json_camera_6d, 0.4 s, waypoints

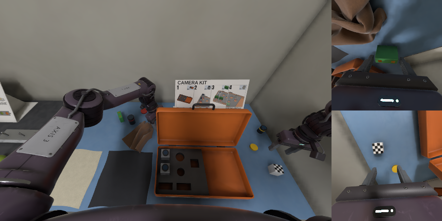R 528 182 554, 0 66 75, -97 -19 17, 58. L -21 94 732, 39 80 45, 62 -59 51, 75. Base. Head 0 49. Camera 662, 0 -66 -75
{"right": {"position": [0.528, 0.182, 0.554], "rotation": [-0.258, 0.728, -0.635, -0.966, -0.194, 0.171], "gripper": 0.058}, "left": {"position": [-0.021, 0.094, 0.732], "rotation": [-0.676, -0.080, 0.732, 0.623, -0.592, 0.511], "gripper": 0.075}, "base": [0.000, 0.000, 0.000], "head": [-0.001, 0.850]}

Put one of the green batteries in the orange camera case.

{"right": {"position": [0.528, 0.182, 0.554], "rotation": [-0.258, 0.728, -0.635, -0.966, -0.193, 0.171], "gripper": 0.058}, "left": {"position": [-0.021, 0.099, 0.735], "rotation": [-0.676, -0.081, 0.733, 0.623, -0.594, 0.509], "gripper": 0.075}, "base": [0.000, 0.000, 0.000], "head": [0.000, 0.852]}
